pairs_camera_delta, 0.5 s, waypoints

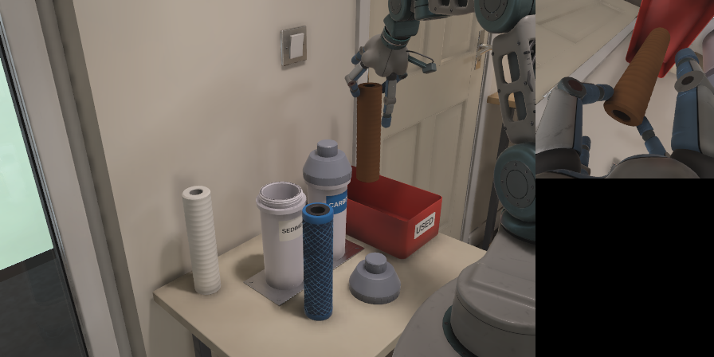R 248 -215 1205, -13 51 85, -95 17 -25, 52, tips 0 -34 156, 99 0 156, 0 36 156, -98 0 155. Camera 716, -5 -90 -43

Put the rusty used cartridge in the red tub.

position x=+1 y=+27 z=+13 grip=-14 thumb thumb_x=+0 thumb_y=+24 thumb_z=-11 index index_x=+0 index_y=+0 index_z=+0 middle middle_x=+0 middle_y=-37 middle_z=-19 ring ring_x=-1 ring_y=+0 ring_z=+0
